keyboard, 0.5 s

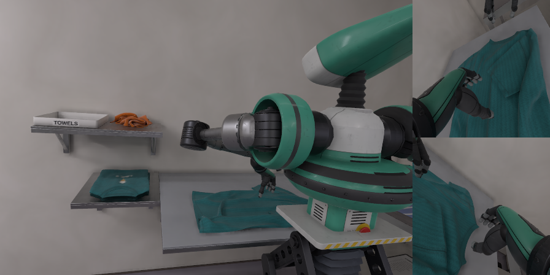R 612 410 1006, -6 96 27, -20 -28 94, 52, tips 15 13 124, 21 81 125, 4 81 125, -12 81 122, -28 83 110. L 327 433 1008, 0 100 1, -74 1 -68, 83, tips 15 1 125, 21 -97 126, 4 -98 125, -13 -97 122, -27 -94 107. Base. Camera 1354, 2 19 98, 100 -9 0

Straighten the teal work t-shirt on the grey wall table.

R> f14 s23 q1 x2 thumb 0 1 0 middle 0 -2 0 ring 0 -2 0 little 0 -1 0 L> a89 r9 s41 e7 x7 thumb 0 -7 0 index 0 3 1 middle 0 7 0 ring 0 6 0 little 0 5 2
